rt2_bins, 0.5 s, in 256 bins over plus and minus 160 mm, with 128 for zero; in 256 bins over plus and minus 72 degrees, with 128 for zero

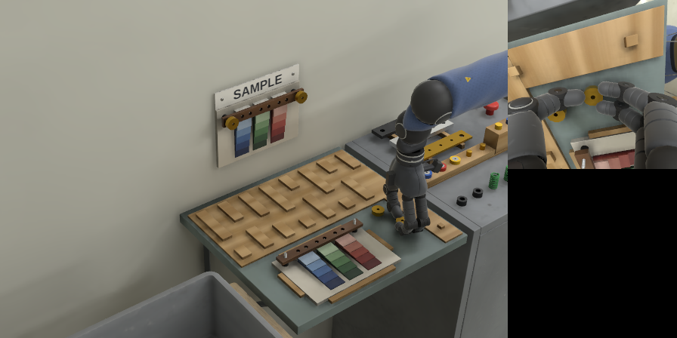R 578 -233 6, 0 0 -100, -91 41 0, 16, tips 0 -22 158, 15 17 160, -15 16 160. Base. Camera -318 1038 1225, 61 -55 -57, -67 -74 0

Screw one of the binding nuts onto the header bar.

0 128 128 141 128 128 134 253 128 128 128 128 128 128 128 128 128 128 128 128
